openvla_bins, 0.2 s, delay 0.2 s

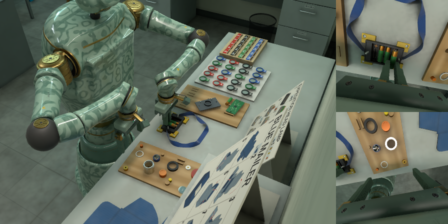R -137 99 1250, 1 73 68, -48 60 -64, 110. L -5 37 1439, 2 73 68, -50 59 -63, 13. Base. Camera 1049, -2 -73 -68

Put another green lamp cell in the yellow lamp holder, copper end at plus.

128 128 128 128 128 128 255 128 130 129 128 128 128 14 128 128 128
